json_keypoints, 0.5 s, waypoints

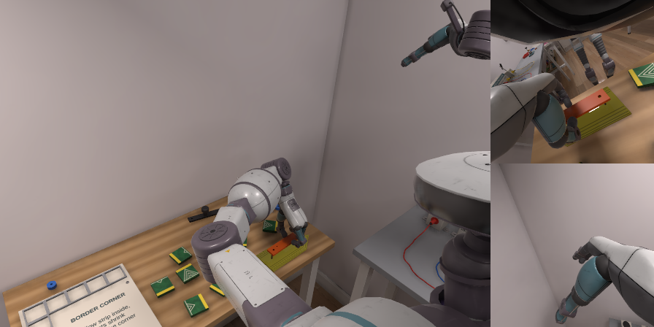R 574 -474 685, 79 -3 -61, 17 -95 27, 119, tips 21 -14 152, 30 130 154, 6 130 155. L 659 -155 42, 0 1 -100, 98 18 0, 14, tips 24 -34 133, 26 -81 135, 8 -56 79. Base. Camera -47 459 911, 73 -44 -52, -50 -87 3
{"right": {"points": [479.1, -469.6, 757.6, 562.4, -407.7, 665.6, 586.1, -539.3, 703.7], "thumb": [21.3, -13.5, 151.9], "index": [29.9, 129.6, 153.6], "middle": [5.7, 130.2, 154.5]}, "left": {"points": [658.8, -155.5, 161.7, 675.2, -151.7, 41.7, 642.2, -157.9, 41.7], "thumb": [24.5, -34.4, 133.3], "index": [26.0, -81.0, 135.2], "middle": [8.4, -55.8, 78.9]}, "base": [0.0, 0.0, 0.000]}

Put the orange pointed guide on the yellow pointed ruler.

{"right": {"points": [479.0, -468.8, 757.4, 562.3, -406.9, 665.3, 586.0, -538.5, 703.3]}, "left": {"points": [658.5, -155.1, 157.0, 668.1, -152.4, 37.0, 648.5, -156.1, 37.0], "thumb": [25.4, -43.9, 129.8], "index": [28.0, -71.7, 131.3], "middle": [8.4, -55.1, 79.5]}}
